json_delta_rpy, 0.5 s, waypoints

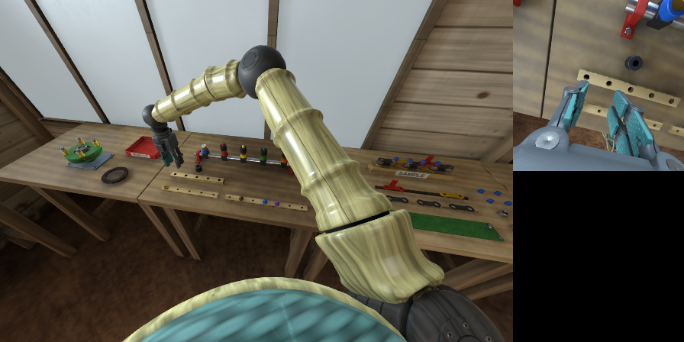R 875 84 116, 0 0 -100, -55 -84 0, 44. Head -22 43. Camera 127 -32 666, 67 -28 -69, -38 -93 0

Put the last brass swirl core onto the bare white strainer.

{"arm": {"position": {"x": -42.8, "y": 64.8, "z": -54.3}, "rotation": {"roll": 0.2, "pitch": 0.1, "yaw": 0.0}}}
